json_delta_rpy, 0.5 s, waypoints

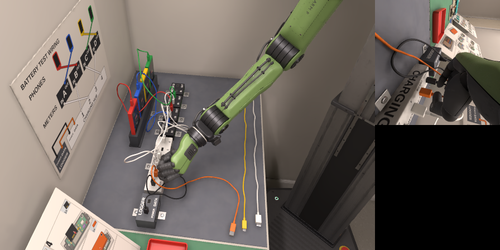R 502 -358 69, 58 -63 -52, 74 67 2, 3, tips 17 33 106, 18 60 108, 6 44 74, -10 40 66. Base. Camera 808 89 824, -47 -50 -73, -72 69 0

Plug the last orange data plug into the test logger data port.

{"arm": {"position": {"x": -9.3, "y": 18.7, "z": 2.7}, "rotation": {"roll": 4.3, "pitch": -0.5, "yaw": -1.0}, "grip": 0.14, "thumb": {"thumb_x": 0.1, "thumb_y": -7.2, "thumb_z": 1.0}, "index": {"index_x": -1.0, "index_y": 7.0, "index_z": 0.0}, "middle": {"middle_x": 0.0, "middle_y": 0.0, "middle_z": 0.2}, "ring": {"ring_x": 0.0, "ring_y": 0.0, "ring_z": 0.1}}}
